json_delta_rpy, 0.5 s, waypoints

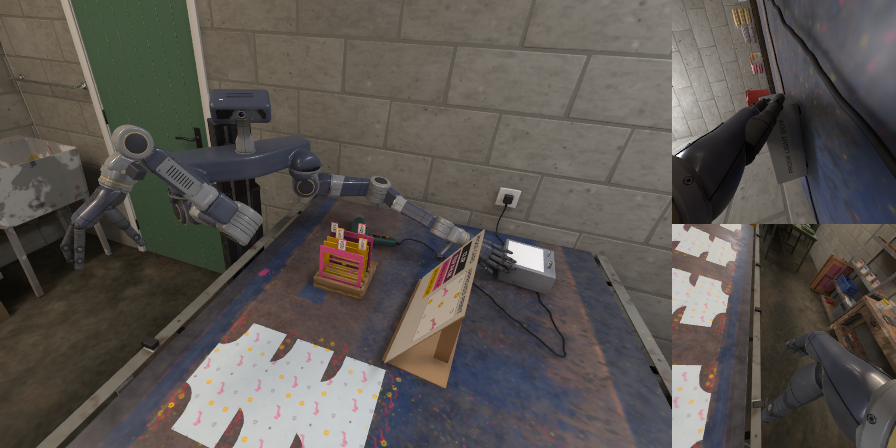R 389 -443 361, 13 7 -99, 12 -99 -5, 96, tips 15 -12 123, 21 106 124, 4 106 125, -13 107 122, -28 104 102. L 621 709 53, 4 84 -54, -100 3 -3, 29, tips 56 -104 74, 26 -140 101, 4 -156 99, -17 -145 98, -40 -123 85. Base. Camera 1117 -394 790, -69 51 -51, 57 82 5

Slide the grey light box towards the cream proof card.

{"right": {"position": {"x": -1.3, "y": 1.6, "z": 1.2}, "rotation": {"roll": -0.1, "pitch": 0.0, "yaw": 0.0}}, "left": {"position": {"x": 24.1, "y": 3.6, "z": 6.7}, "rotation": {"roll": 5.9, "pitch": 3.1, "yaw": -0.1}, "grip": 0.08, "thumb": {"thumb_x": 0.1, "thumb_y": 0.1, "thumb_z": 0.0}, "index": {"index_x": 0.0, "index_y": -3.6, "index_z": -3.5}, "middle": {"middle_x": -2.8, "middle_y": 33.0, "middle_z": 25.9}, "ring": {"ring_x": -0.4, "ring_y": 0.8, "ring_z": 0.6}, "little": {"little_x": 0.0, "little_y": 0.7, "little_z": -0.1}}, "base": {"forward": -0.1, "left": 0.1, "turn_left": 0.1}}
